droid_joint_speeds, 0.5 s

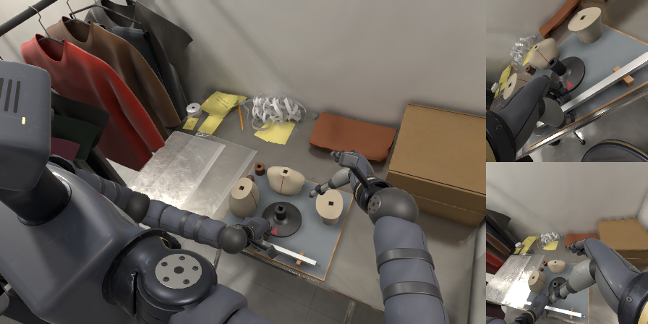R joints 62 90 -66 120 115 -33 29, 465 -257 405, -4 74 -67, 100 5 0, 96, tips 15 -12 123, 21 106 124, 4 106 125, -13 107 122, -28 104 102. L joints 22 -1 -77 86 -15 -89 86, 383 -100 37, -1 0 -100, -99 -16 1, 29, tips 15 -25 124, 21 -69 125, 4 -68 126, -12 -69 122, -27 -74 110. Torso joints 794. Base. Camera 44 -444 1005, 45 47 -76, 59 -79 -14

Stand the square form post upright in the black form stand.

[0.00, 0.00, 0.00, 0.00, 0.00, 0.00, 0.00, 0.00, 0.000, 0.000, 0.000, 0.000, 0.000, 0.000, 0.000, 0.000, 0.000, 0.000, 0.000, 0.000, 0.000, 0.000, 0.000, 0.00, 0.00, 0.00, 0.00, 0.00, 0.00, 0.00, 0.88, 0.000, -0.010, 0.000, 0.000, 0.014, 0.000, 0.000, 0.017, 0.000, 0.000, 0.015, 0.000, 0.000, 0.012, 0.000, 0.000, 0.000, 0.000, 0.000]
